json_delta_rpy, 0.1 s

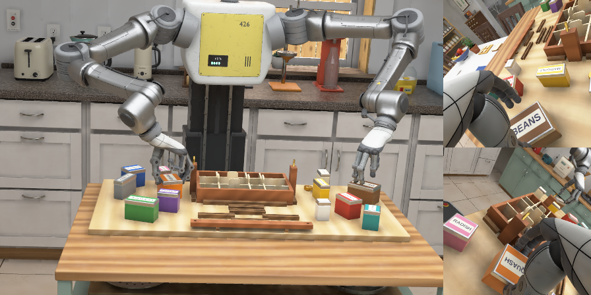R 580 -251 79, 0 0 -100, -17 99 0, 53, tips 13 16 134, 25 85 135, 7 85 135, -11 44 67. L 629 320 99, 0 0 -100, -69 72 0, 68, tips 12 -8 134, 26 -93 135, 7 -93 135, -11 -43 71. Base. Camera 2474 -485 715, -94 19 -27, 18 98 5

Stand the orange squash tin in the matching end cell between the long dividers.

{"right": {"position": {"x": -0.1, "y": 0.8, "z": 16.0}, "grip": 0.37, "ring": {"ring_x": 0.0, "ring_y": 1.0, "ring_z": -1.8}}}
